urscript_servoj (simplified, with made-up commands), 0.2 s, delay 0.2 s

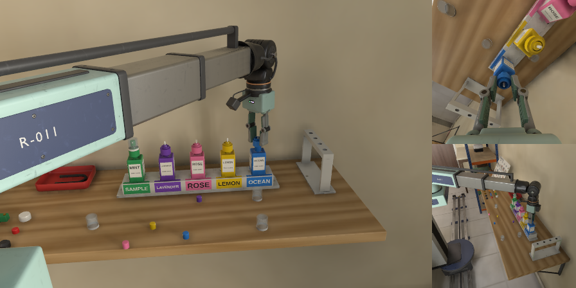R joints 36 89 174 174 -1 -88 -166, 700 -483 145, 0 -1 -100, 77 64 -1, 27. Torso joints 702. Camera -198 -315 530, 91 -5 -40, -7 -100 -3
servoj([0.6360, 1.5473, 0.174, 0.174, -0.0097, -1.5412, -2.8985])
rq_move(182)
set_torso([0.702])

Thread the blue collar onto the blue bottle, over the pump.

servoj([0.6377, 1.5413, 0.175, 0.175, -0.0035, -1.5393, -2.8830])
rq_move(255)
